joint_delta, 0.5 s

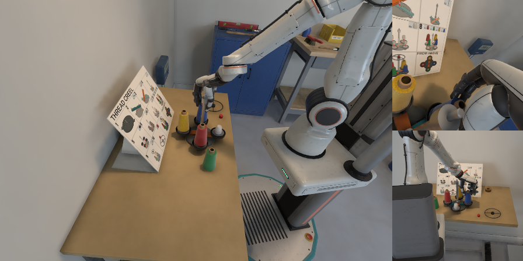R joints 32 0 138 -71 28 85, 420 -299 135, -1 -1 -100, 38 -93 1, 34, tips 21 37 176, 33 93 178, 9 92 178, -15 60 79, -31 59 72. Torso joints 508. Base. Camera 634 458 666, -18 -72 -66, -98 18 8

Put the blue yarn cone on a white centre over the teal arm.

R501502498497499503485t500517496i499494498m500489496r500500500l501500500 B500500500
